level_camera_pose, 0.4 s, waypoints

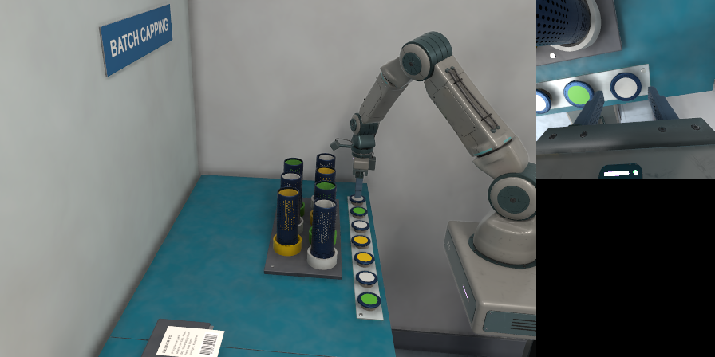R 298 700 1394, 0 100 -1, 20 1 98, 67. Base. Camera 756, 0 43 90, 100 0 0
R575675598500600499520501598067 B500500500

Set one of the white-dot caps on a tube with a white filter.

R574681599
